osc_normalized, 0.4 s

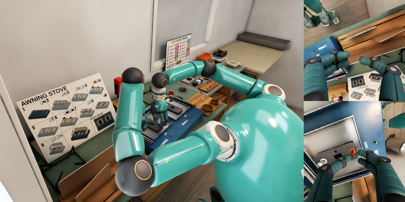R 408 178 112, -8 0 -100, -99 6 8, 15, tips 0 -17 145, 12 16 146, -12 16 147. L 331 391 225, 0 0 -100, 25 97 0, 20, tips 0 19 129, 12 -18 131, -12 -18 131. Base. Camera -137 725 752, 62 -56 -55, -64 -76 5

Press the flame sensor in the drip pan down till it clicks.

[0.001, 0.008, -0.005, 0.000, 0.000, 0.000, 0.76, 0.000, 0.000, 0.000, 0.000, 0.000, 0.000, 0.000, 0.000, 0.000, 0.000, 0.000, 0.000, 0.000, 0.000, 0.000, 0.67, 0.000, 0.000, 0.000, 0.000, 0.000, 0.000, 0.000, 0.000, 0.000, 0.000, 0.000, 0.000]
